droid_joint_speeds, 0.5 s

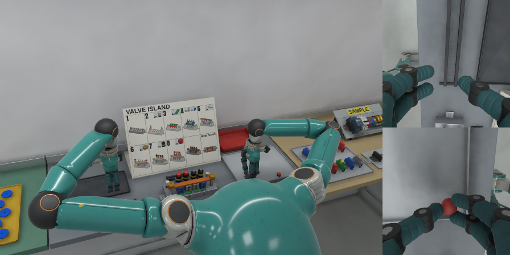R joints 97 80 -59 134 100 -91 -104, 369 -204 50, -3 0 -100, -100 -2 3, 7, tips 0 -12 145, 12 14 146, -12 11 146. L joints 144 112 -99 125 -68 97 42, 362 365 154, 0 0 -100, 100 0 0, 28, tips 0 23 145, 12 -22 147, -12 -23 147. Torso joints 393. Base. Camera -485 438 982, 76 -32 -57, -35 -94 7

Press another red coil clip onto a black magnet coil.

[0.07, 0.00, 0.04, -0.03, 0.09, -0.06, 0.00, 1.00, 0.000, 0.000, 0.000, 0.000, 0.000, 0.000, 0.000, 0.000, 0.000, 0.00, 0.00, 0.00, 0.00, 0.00, 0.00, 0.00, 0.77, 0.000, 0.000, 0.000, 0.000, 0.000, 0.000, 0.000, 0.000, 0.000, 0.000, 0.000, 0.000, 0.000]
